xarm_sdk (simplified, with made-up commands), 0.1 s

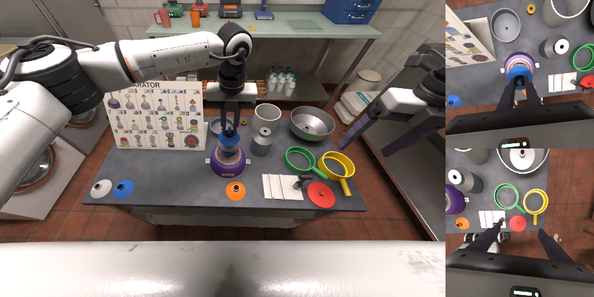R 385 -400 249, 0 0 -100, -21 -98 0, 104. L 489 -24 207, 1 0 -100, -3 -100 0, 24. Base. Camera 143 0 587, 58 0 -81, 0 -100 0
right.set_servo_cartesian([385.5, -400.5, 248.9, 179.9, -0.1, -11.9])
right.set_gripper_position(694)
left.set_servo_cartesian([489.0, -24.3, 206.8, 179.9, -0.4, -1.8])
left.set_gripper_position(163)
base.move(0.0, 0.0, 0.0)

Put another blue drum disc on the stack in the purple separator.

right.set_servo_cartesian([385.7, -400.2, 249.1, 179.9, -0.1, -11.9])
left.set_servo_cartesian([489.0, -24.3, 188.8, 179.9, -0.4, -1.8])
left.set_gripper_position(123)
